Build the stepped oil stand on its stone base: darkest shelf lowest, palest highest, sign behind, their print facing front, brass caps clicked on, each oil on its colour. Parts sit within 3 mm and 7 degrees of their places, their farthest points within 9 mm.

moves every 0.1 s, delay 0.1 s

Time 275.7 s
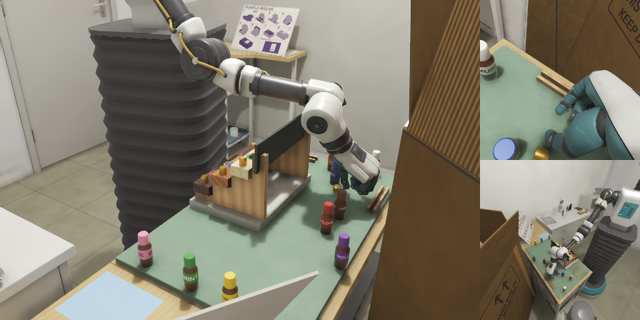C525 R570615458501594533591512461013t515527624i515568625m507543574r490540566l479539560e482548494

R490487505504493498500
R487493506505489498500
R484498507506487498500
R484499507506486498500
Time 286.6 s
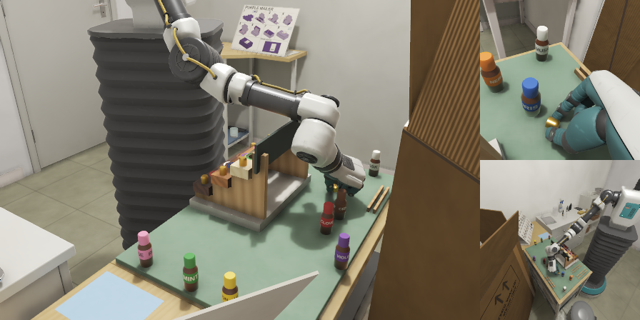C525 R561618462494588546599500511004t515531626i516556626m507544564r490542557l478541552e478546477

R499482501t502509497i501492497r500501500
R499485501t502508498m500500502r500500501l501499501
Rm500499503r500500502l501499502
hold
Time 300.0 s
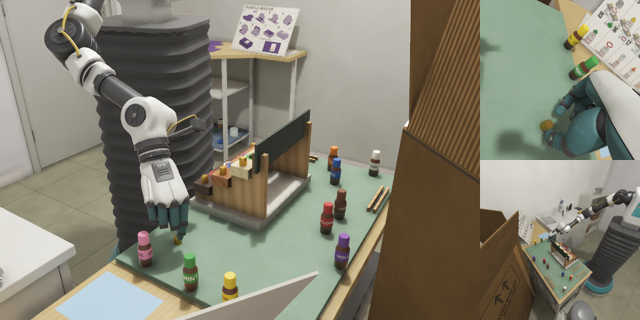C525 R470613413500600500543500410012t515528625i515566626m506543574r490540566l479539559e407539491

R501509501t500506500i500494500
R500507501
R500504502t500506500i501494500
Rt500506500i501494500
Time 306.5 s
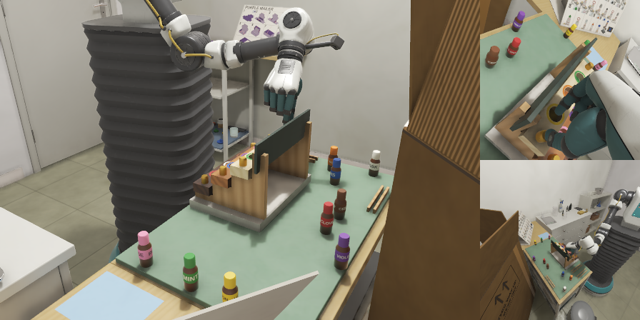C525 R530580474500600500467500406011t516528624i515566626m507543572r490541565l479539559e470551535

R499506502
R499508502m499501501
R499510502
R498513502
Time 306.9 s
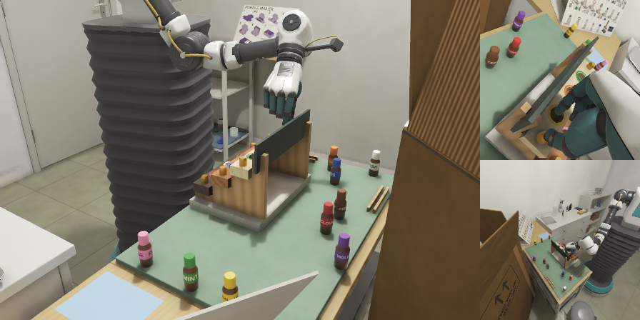C525 R530581474500600499467499406011t515529624i515566626m506543574r490540566l479539560e469551535

R498515502t499498501
R498517502
R498518502
R498518501t500495502
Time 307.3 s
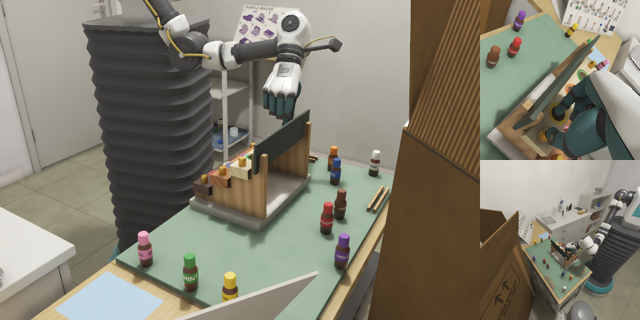C525 R530582474502600499467500406009t515531623i515566626m506544574r490540566l479539560e469551534

R498519500t500494502
hold
R497519500t501493502
hold
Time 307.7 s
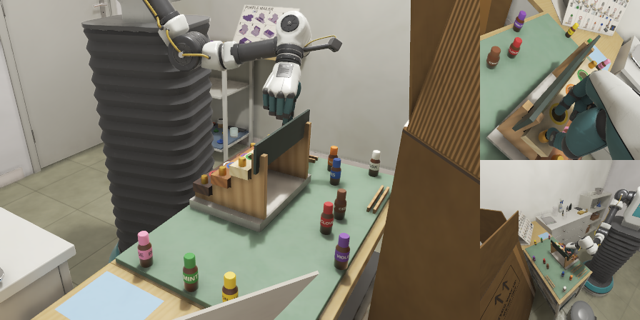C525 R530582474502600500467500406010t514530623i515566626m506544574r490540566l479539560e469551534

Rt501493503
hold
hold
R499513503
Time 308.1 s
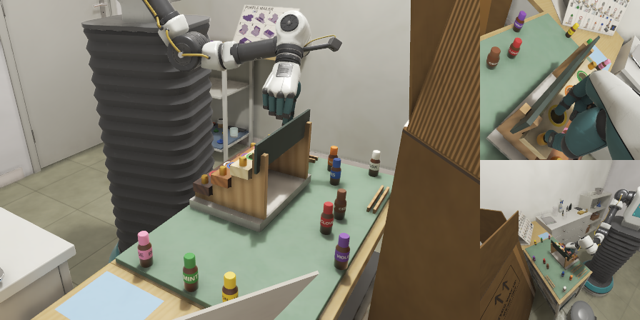C525 R530582473503600500467501406013t515527625i515566626m506544574r490540566l479539560e469551534

R499507504
R500501503t500496501
R500495504
R503496512t500496500
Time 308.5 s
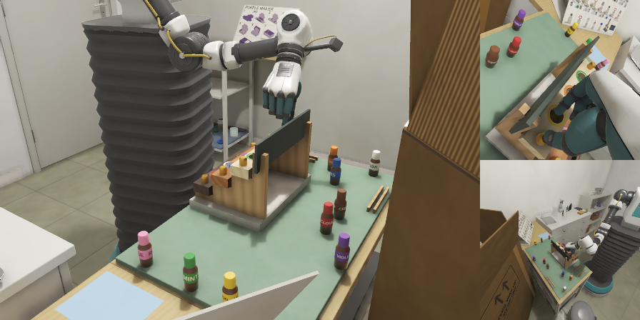C525 R530581473501600501467501406013t516526626i515566626m506544574r490540566l479539560e469551534

R505499520t499509499i500494500
R504505518t500512499
R501510509t500511499i501494500
R499510501t500508499i501494500
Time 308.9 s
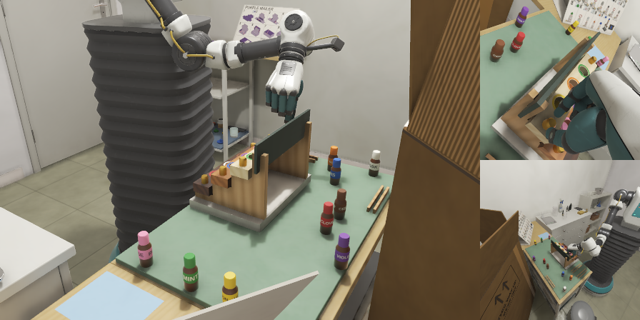C525 R532582479500600500467500406005t515533625i515561626m506544574r490540566l479539560e470551538

R499507499t500506499i501497500
R499504500i501494498r500500499
Rt501507497i501493497m501500497r500500497l500500498
R499497501t501507498
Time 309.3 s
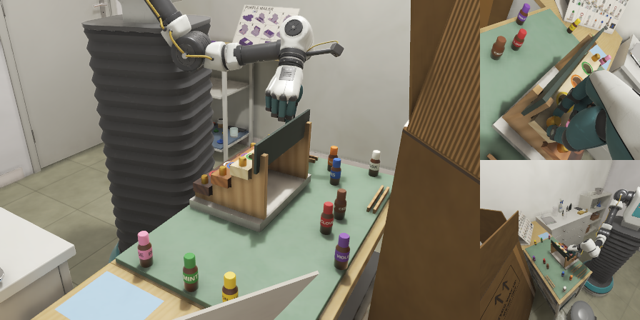C525 R532585479500600500467499406003t515534625i516560626m506544574r490540566l479539559e470552539

R499494501m500500497r500500497l500500497
R499493501m500500497r500500497
Rt501507498m500500497l501501498
hold
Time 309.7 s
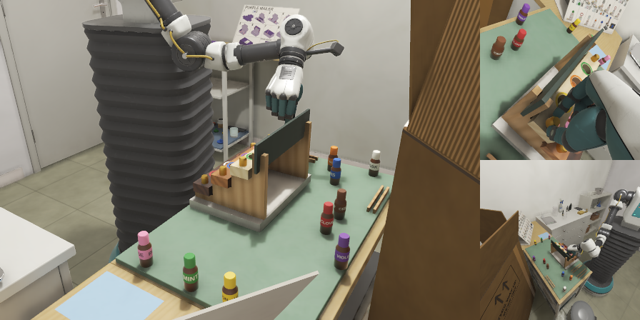C525 R532584479499600500467500406004t515533625i516560626m506544570r490540562l478540556e470552539

Ri500494499m500500498r500501499l500501498
hold
R500498501
R500501501
Rt500503499i500497499
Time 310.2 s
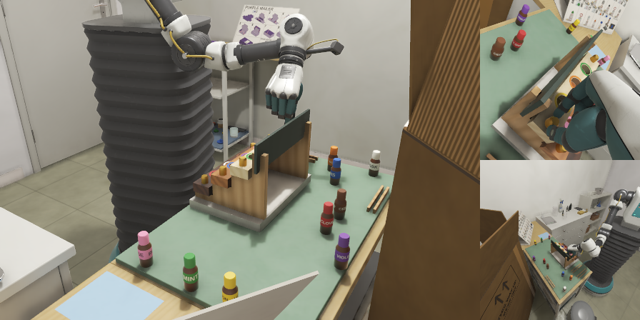C525 R532584479500600500467499406003t515534625i515560626m507544568r490541561l478541554e470552539

R499501501t500499500i500501500
R499501501t500498500i500503500
Rt500496500i499505500
Rt500493500i499507500m500500502r500500501l500500501
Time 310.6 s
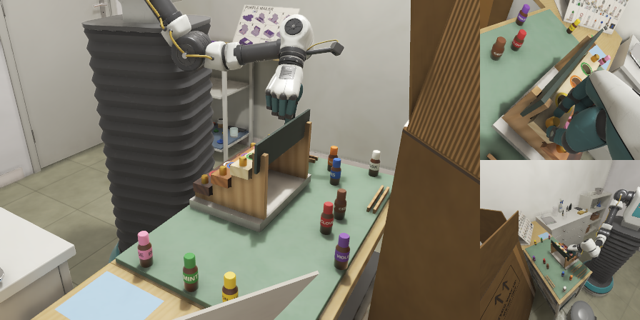C525 R532584479500600500467499406005t515533625i515561626m507544568r490541561l478541554e470552539

Rt500495499i499504499r500500502l500500502
Rt500498499m500500502r500499504
Rm500500502
R500492501t500498500i500502500m500500502r500500502l500500502
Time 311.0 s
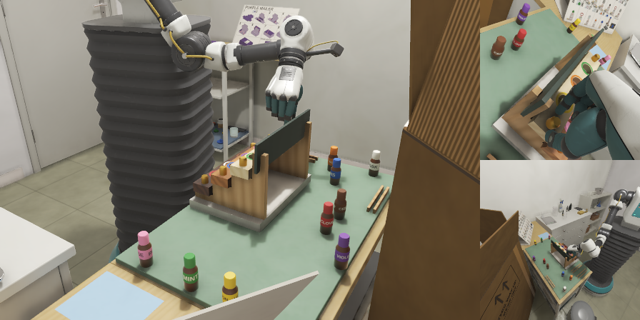C525 R532585479500600500467500406013t515527624i515566625m507544569r490541563l478541556e469552539

R500481501500499500500m500500502r500500502
R500469502500495500500m500500502
R501461503500488500500m500500502
R502459505500483500500l501498502
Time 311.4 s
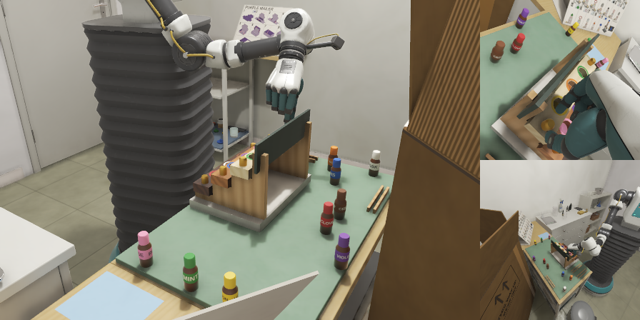C525 R532579479500600500469500405016t515525624i515568625m507544572r490540566l478541558e470551538

R503460506500480500500m499500502
R503465507500480500500l501499501
R503469506500480500500
R503477505500483500500
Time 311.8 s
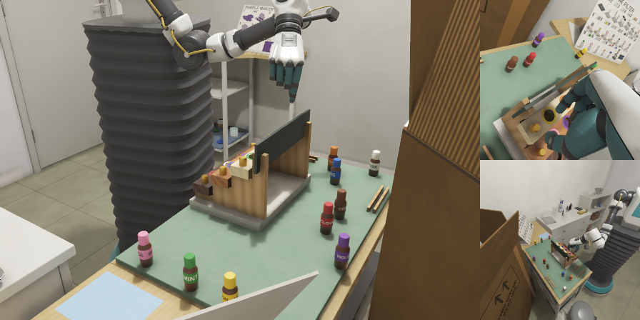C525 R533564480500600500494500400016t515525624i515569625m506544574r490540566l479539560e471551539

R502486503500487499500
R500494502500491499500
R499498502
hold
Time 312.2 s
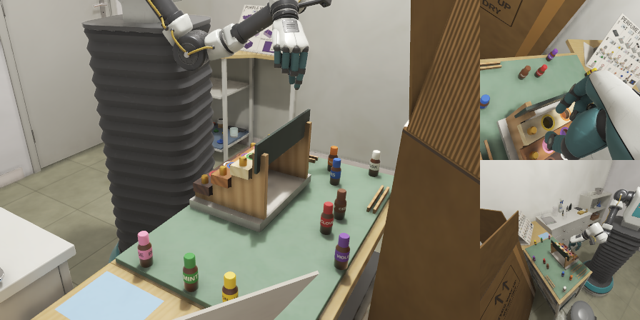C525 R534559481500600500512500401016t515525624i515569626m506544574r490540566l479539559e470551539

hold
hold
hold
B503492500
B509480500
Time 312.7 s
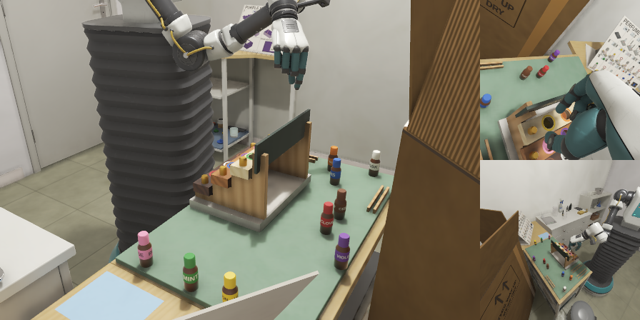C525 R534559482500600500514500401016t515525624i515569626m506544574r490540566l479539559e470551539

B516465501
B522455501
B525447501
B525446501
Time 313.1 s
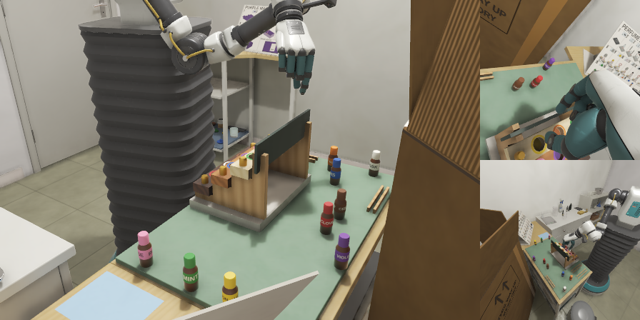C525 R536558466501600500514499401016t515525624i515569626m506544574r490540566l479539559e472551525

B524449501
B520458501
B514469501
B507484501
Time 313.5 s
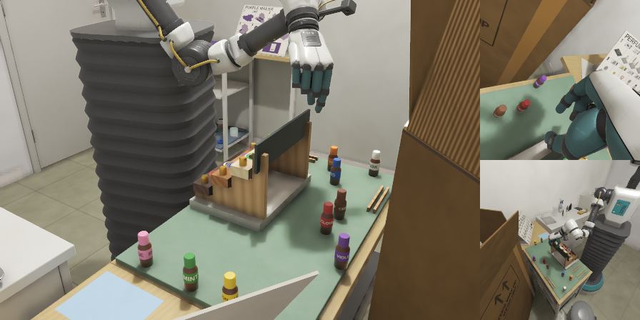C525 R539559442500600500514500401016t515525624i515569626m506544574r490540566l479539559e475551503

hold
hold
hold
hold
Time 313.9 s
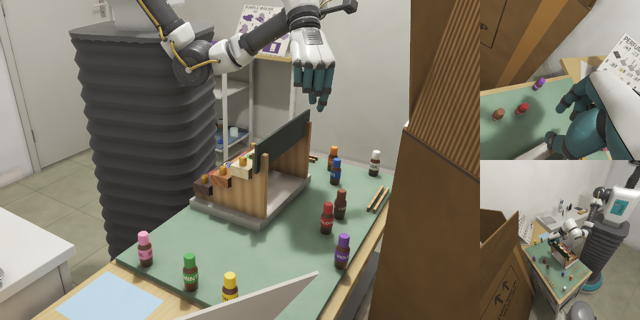C525 R540558442500600500515500401016t515525624i515569626m506544574r490540566l479539559e476551500

hold
hold
hold
hold
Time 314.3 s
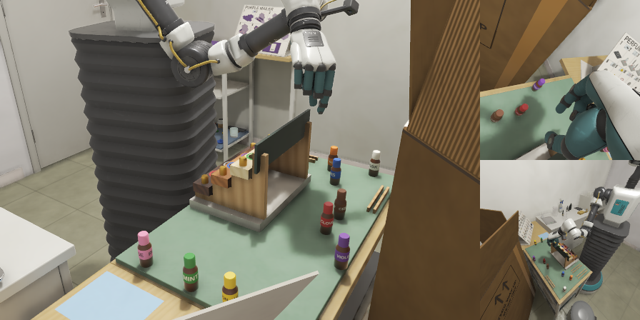C525 R540559440500600500514500401016t515525624i515569626m506544574r490540566l479539559e476551498

R500499503
R505506500500496500500
R511515497500492500500
R517526494500486500500
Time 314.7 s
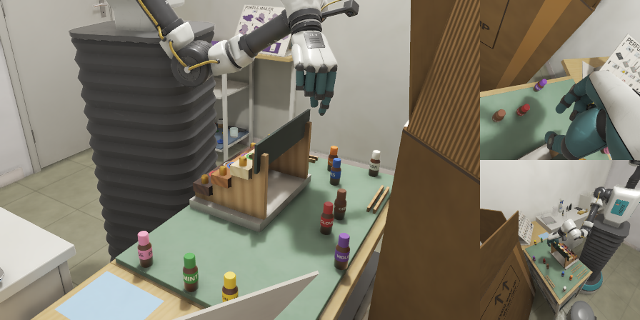C525 R541560441500600500518500402016t515525624i515569626m506544574r490540566l479539559e475551498

R519534494500483500500
R519537495500480500500
R517536496500479499500
R515533496499479499500
